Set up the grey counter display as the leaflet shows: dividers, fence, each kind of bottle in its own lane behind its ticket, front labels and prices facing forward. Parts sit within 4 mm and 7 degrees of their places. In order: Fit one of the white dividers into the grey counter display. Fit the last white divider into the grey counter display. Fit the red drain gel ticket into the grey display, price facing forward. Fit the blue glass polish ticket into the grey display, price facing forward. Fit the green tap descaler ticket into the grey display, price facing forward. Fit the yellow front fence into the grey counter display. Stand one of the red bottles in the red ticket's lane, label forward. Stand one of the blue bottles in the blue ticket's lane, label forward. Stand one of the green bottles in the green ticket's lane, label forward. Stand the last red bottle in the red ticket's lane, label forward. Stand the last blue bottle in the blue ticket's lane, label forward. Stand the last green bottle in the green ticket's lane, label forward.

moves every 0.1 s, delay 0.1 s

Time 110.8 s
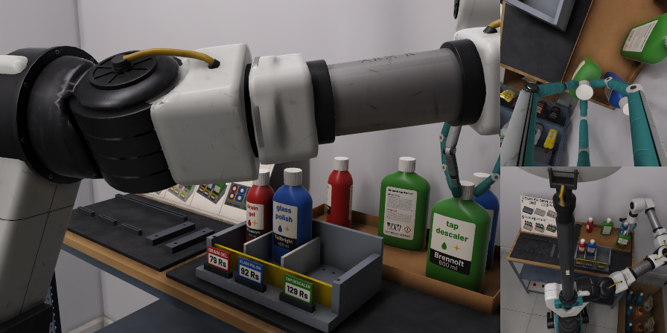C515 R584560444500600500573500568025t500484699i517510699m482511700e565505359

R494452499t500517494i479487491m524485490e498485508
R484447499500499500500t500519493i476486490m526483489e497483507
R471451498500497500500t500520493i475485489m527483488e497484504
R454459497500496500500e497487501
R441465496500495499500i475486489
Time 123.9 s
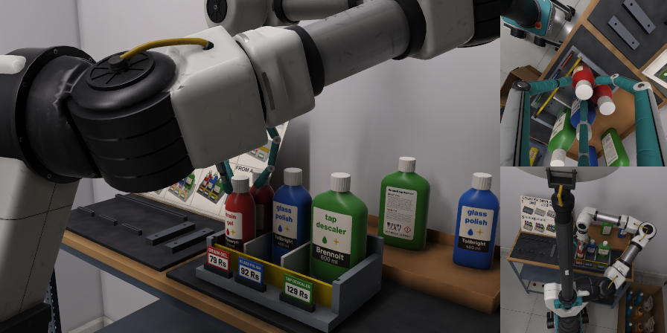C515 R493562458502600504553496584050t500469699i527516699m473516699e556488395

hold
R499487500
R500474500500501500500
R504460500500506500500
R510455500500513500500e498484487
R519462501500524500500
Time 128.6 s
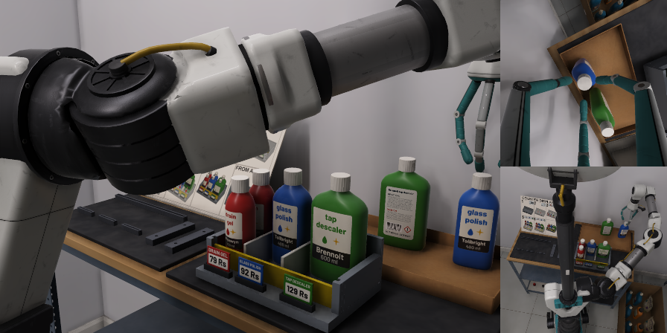C515 R601555464500600500401500510047t500471700i526515699m474515699e560492384

R497520498t500505500i496498500m504498500
R497518498t500505500i496498500m503498500
R498511499t500505500i496498500m503498500
Rt500505500i497498500m503498500
Rt500501500i497498500m503498500
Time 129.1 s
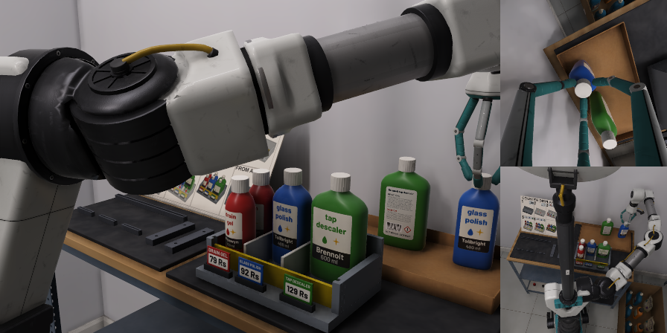C515 R601563463500600500401500510033t500479700i520512699m480512699e561495382

Rt500499500i497498501m503498501
Ri497498501m503498501
Ri496498500m504498500
Rt500506499i494497498m506497498
Rt500514496i485491494m515492494
Rt500520493i475486489m525486489
Rt500521492i474485488m526485488
Rt500520493
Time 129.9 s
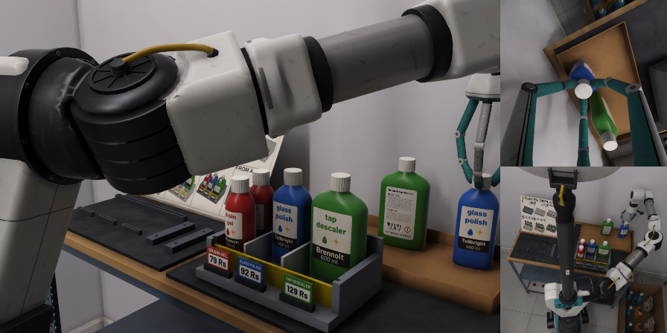C515 R601563463500600500401500510025t500481699i516510699m483509699e561495382

R498497499
R498491499m526486489
R498481499
R497465500
R494453499
R485448497500501500500
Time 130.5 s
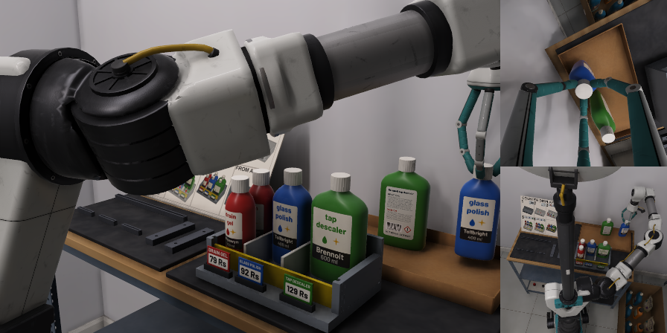C515 R601554464500600500401500510025t500482699i516510699m484510699e560492383

R473452494500502500500
R457456491500503500500
R445458489500503500500e498485480
R439459487500503500500e497484479
R437459487499504500500
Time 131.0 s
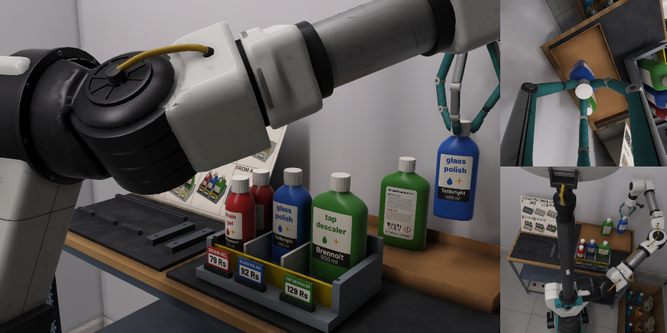C515 R583535460500600501401500514025t500482699i516510699m484510699e559484376

R437460487499504500500
R437459487499504501500
R436459487500504501500
R437459487500504501500
R439463488500504501500
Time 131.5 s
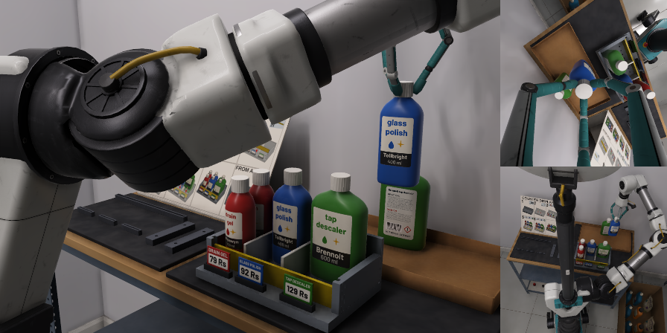C515 R555518455501600501402501520025t500482699i516510699m484510699e556477372

R441468488499503501500t500519494i474486489m526486489e492484499
R439479487500503501500e493486498
R435489486500504500500e494489498
R431497486500504500500e495491500
R431500486500504501500e494490502
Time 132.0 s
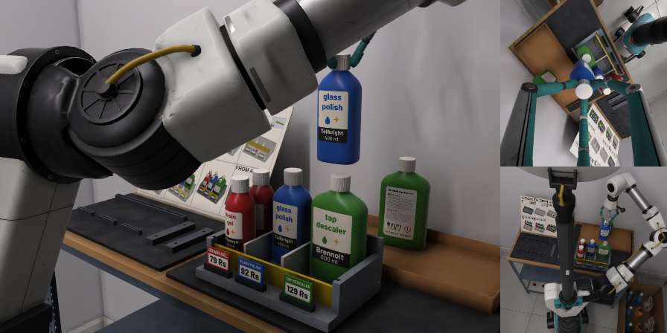C515 R527510450501600501403501526025t500482699i516510699m484510699e552470372

R438505487499504501500e495492503
R448510489e497495503
R465517493500502501500e501502501
R480521496e504507499
R491516498
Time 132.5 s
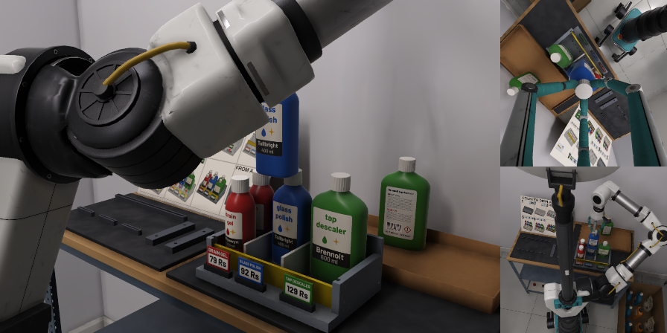C515 R506516446501600500405501530025t500482699i516510699m484510699e551467373

hold
hold
Rt500518494i473486488m527487489
hold
R499499499
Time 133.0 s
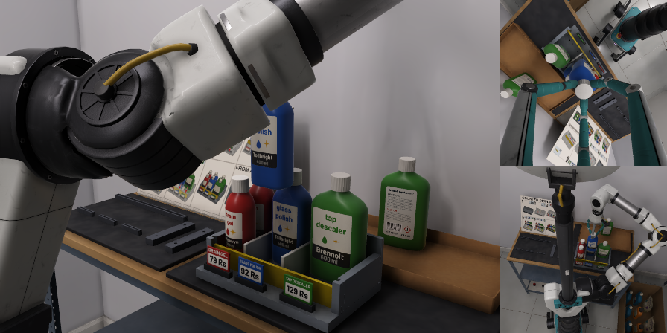C515 R506518446500600500405500530025t500482699i516510699m484511699e551468373

R500505501499501501500
R501513502
R501525502
R500534501
R498542499
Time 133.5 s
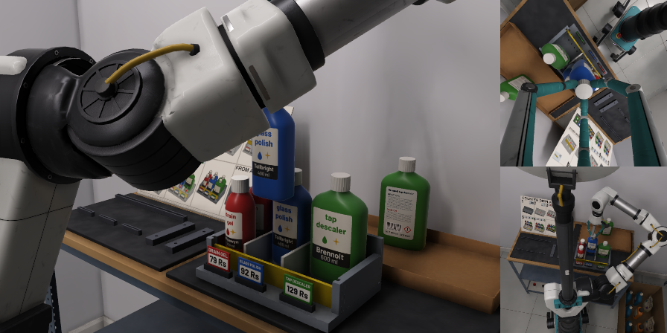C515 R507527447499600499405499531025t500482699i516510699m484511699e553472374

R498547499e511519497
R498550499e510519497
R498549499e509518498
R498544499
R498536499
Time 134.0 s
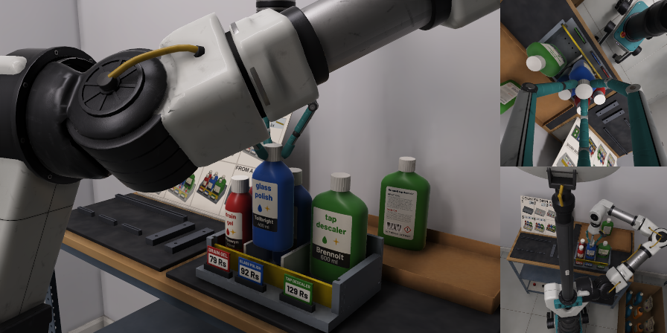C515 R507549447499600499405499531025t500482699i516510699m484511699e557479374

R498526499
R498518499
hold
R499502500
Rm526485489
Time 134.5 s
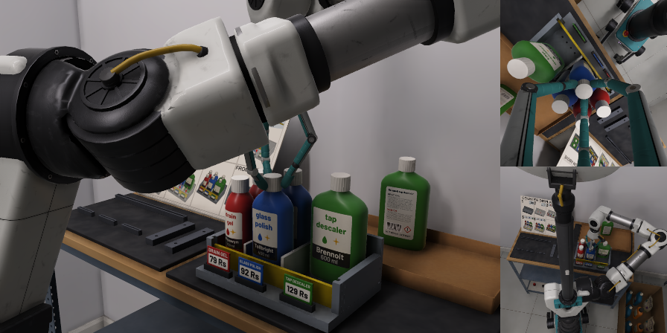C515 R507558447499600499405499531025t500482699i516510699m484511699e558483375

R498498499
hold
Rt500492500i506504500m493504500
Rt500493499
Ri506504499m494504499
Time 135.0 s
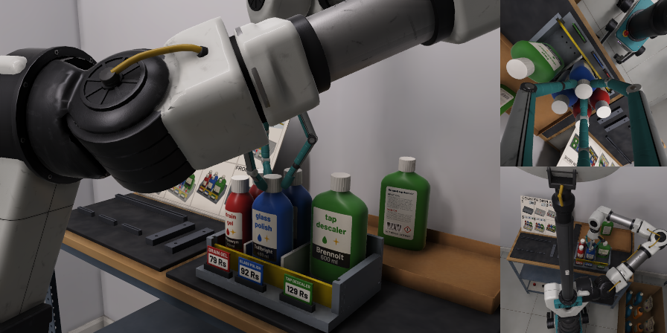C515 R507558447499600499405499531034t500476698i519512699m480512699e558483375

R499499500t500492500i508504500m492505500
R499500500t500494501i506503500m495503500
Ri504501501m497501501
Rt500499501
hold
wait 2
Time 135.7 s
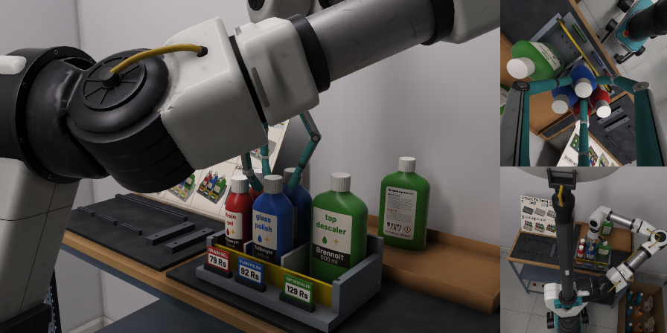C515 R507558447499600499405499531050t500469699i527516700m473516700e558483375

R498487499
R499473500
R504460503500497500500e496490495
R511455507500493500500e496490495
R523463514500487500500e498495497
R535475522500481500500e501502501
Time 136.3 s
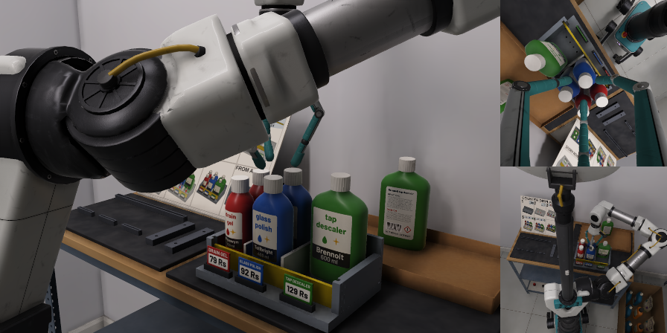C515 R509545449499600499403499526050t500469699i527516700m473516700e557479374

R548490530500474500500e503508506
R557500535500469499500
R562505537501466499500
R564506538501465499500
R564506539501465499500
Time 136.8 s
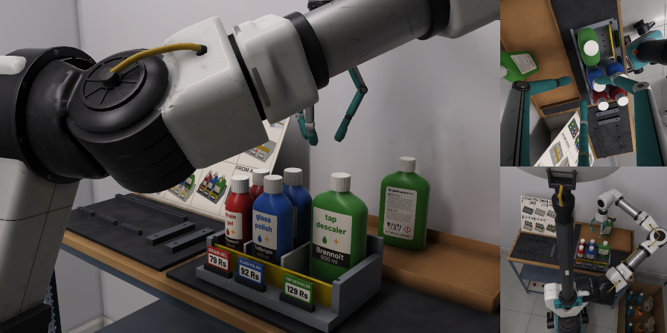C515 R533542463498600499401498483050t500469699i527516700m473516700e558483379

R564507539501465498500e497506526
R563507539502465498500
R562506538502465498500
R557508534502468499500
R548511530501473499500
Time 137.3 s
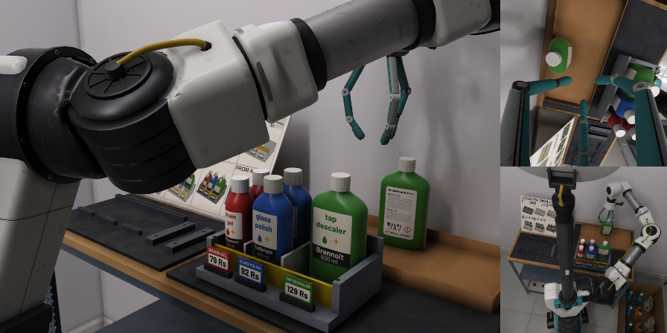C515 R563545480499600499424498435050t500469699i527516700m473516700e556486394

R533516521501481499500
R518519512501488498500
R507515505
hold
hold
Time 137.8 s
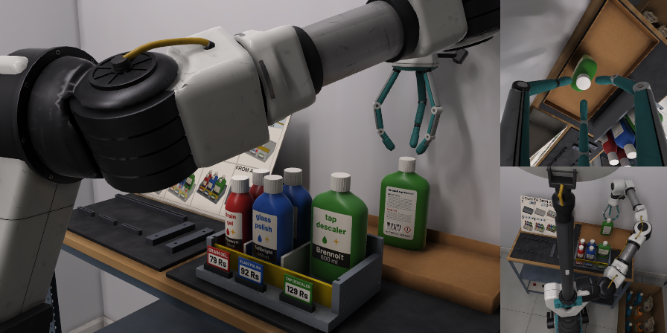C515 R575553487500600499441499419050t500469699i527516700m473516700e555490400

hold
hold
hold
R497508499t500504500i495497500m504497500
R496516498
R496521498t500504500i495497500m504497500
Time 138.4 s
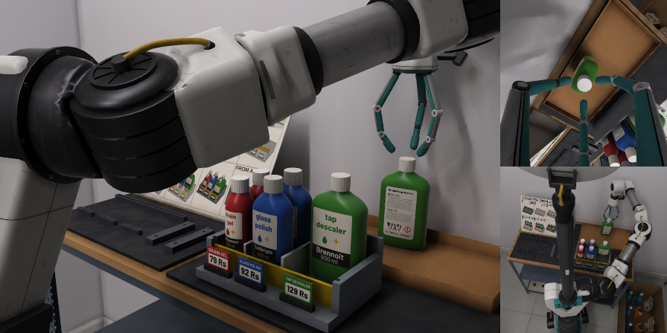C515 R575555487500600500441500419044t500471699i524514700m475514700e555491400

R498519499t500504500i495497500m505498500
R498511499t500504500i496497500m505498500
Rt500504500i495497500m504498500
R499500499t500504500i495497500m504497500
Rt500504500i500500499m504497500
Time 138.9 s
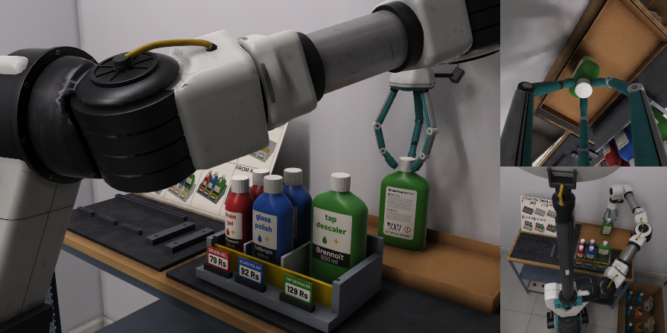C515 R574561487500600500441500419030t500477699i518510700m482511700e556493399

Rt500499500i501501499m504497500
Rt500504499i492495498m506496498
Rt500510497i483490495m513492495
Rt500513496i482490494m516491493
Rt500514496i481489493m518490493
Rm518490493
Ri481489493
R498497499
R498491499
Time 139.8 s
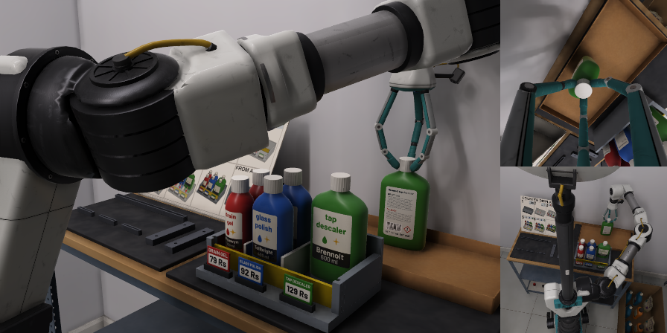C515 R574561487500600500441500419026t500480699i517510699m485509699e556493399

R498481499
R498464499501499500500t500514495i479488492m519489492e494485503
R495450497501497500500t500516495i476487491m522488491
R490446491501487500500t500518494i474486489m524487490
R484452484500477500500t500519494i473485489m526486489
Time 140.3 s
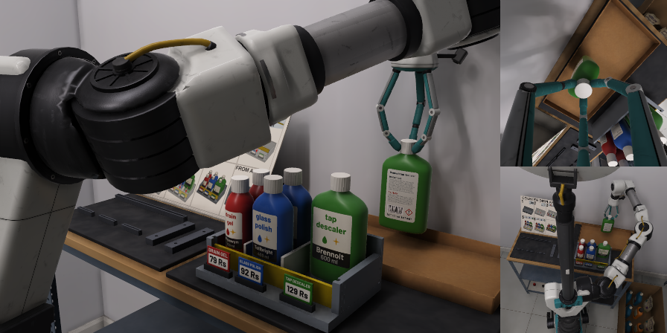C515 R574547486500600500446500416025t500480699i516510699m484508699e554487398

R479458478500468500500
R477462474500463500500i473484488
R475463473500460500500
R475464473499459500500
R475464473499459500500
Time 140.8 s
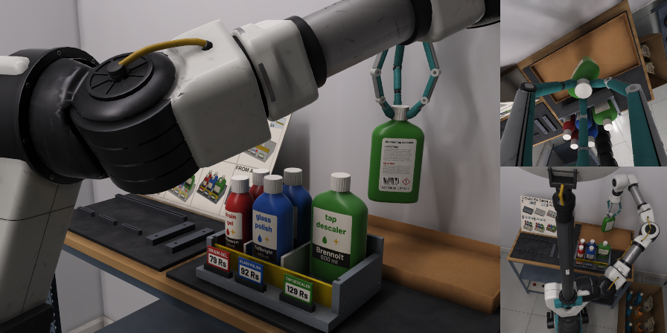C515 R564531475500600500499500400025t500480699i516510699m484508699e555482389

R475464473500460500500
R475464472500460500500e501492482
R475464473500460500500e498487482
R474464473500459500500e496484482
R475466473499459500500e496487483
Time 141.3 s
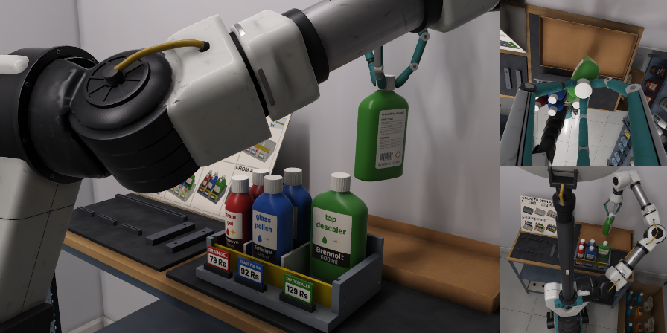C515 R555518465500600501553500415025t500480699i516510699m484508699e556479382

R475470473499459500500e496487482
R475476473499460500500m526487489e498492482
R475483473500460500500e502499482
R475489473500460500500e505506483
R476493473500459500500e506508484
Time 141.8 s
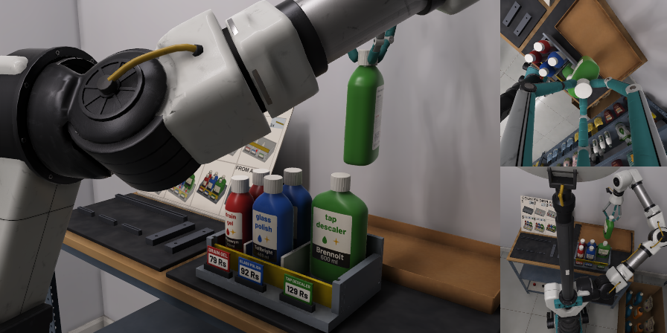C515 R543508452501600501595500469025t500480699i516510699m485508699e554474372

R475495474500459500500e504506483
R474495473499459500500e503504482
R474494473499460500500e501502482
R475494473499460500500e501502481
R476496474500460500500e501503481
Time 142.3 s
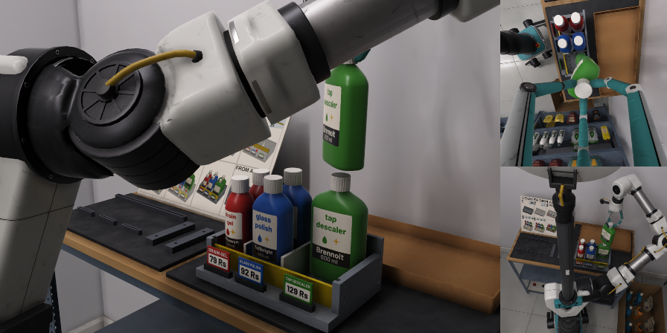C515 R532507440501600501595499532025t500480699i516510699m485509699e555475365

R476501475500461501500e504508483
R478508477499465500500e507514486
R483516482499473500500e509519491
R489521489499483500500i473483487m526488489
R494515495
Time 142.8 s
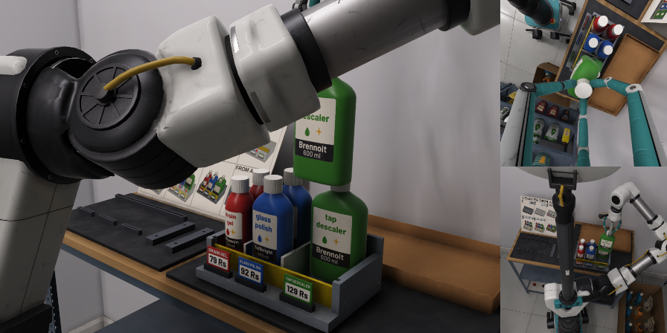C515 R524512431501600501569499573025t500480699i516510699m485509699e557480360

R496506497500497501500
hold
hold
hold
R502504502
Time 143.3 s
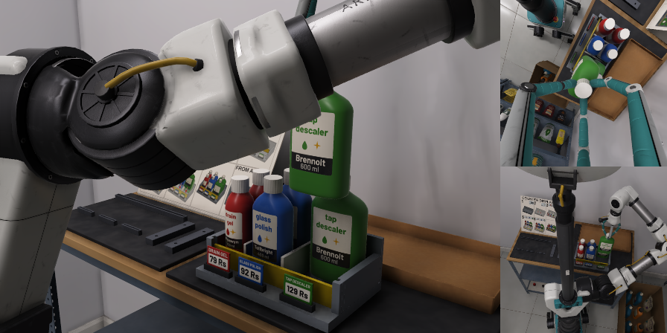C515 R524515431500600501567500575025t500480699i516509699m485509699e558481359

R504513503501499500500
R503525502
R501535501
R499544500e507523489
R498550499t499518494i472484487e507525487
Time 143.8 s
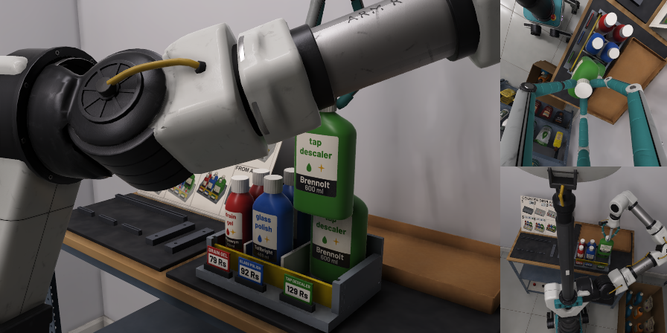C515 R525528432500600502566499575025t500480699i516509699m485509699e560488357

R498552499e506524487
R498551499
R498545499
R498538499
R498527499
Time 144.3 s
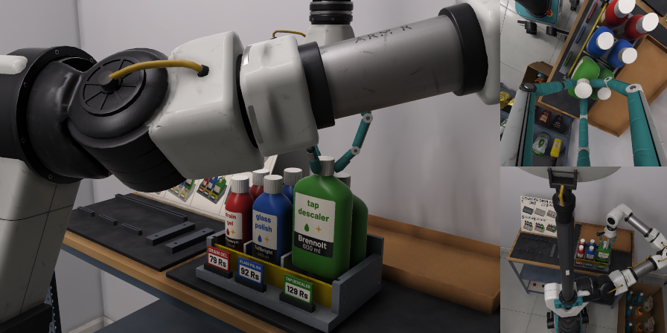C515 R525551432500600501566499575025t500480698i516510699m485509699e563497353

R498518499
R498508499
R498502499
hold
hold
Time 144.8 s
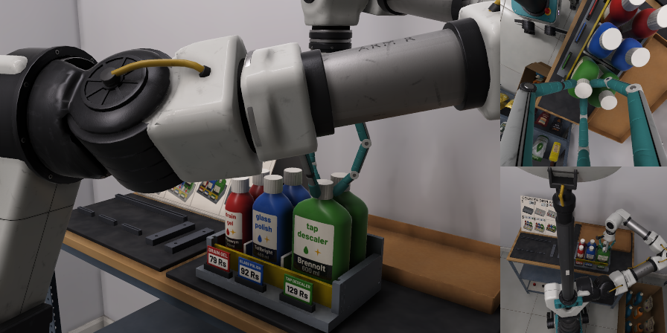C515 R525556432499600502566499575025t500480698i516510699m485509699e563500352

hold
Rt500492500i507504500m494504500
Rt500493500m495503499
Rt500493499i506503499m495503498
R499500500t500492500i507505500m493504500
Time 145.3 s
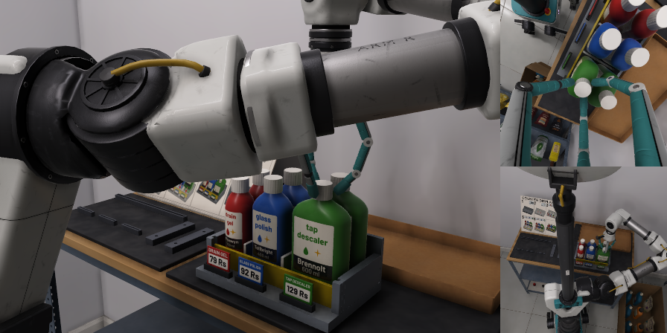C515 R525556432500600502566499575037t500473698i522513699m480512698e563500352

R499501500t500495501i505503500m492504501
Rt500498502
Rt500501501i501500501
hold
Rm500500501
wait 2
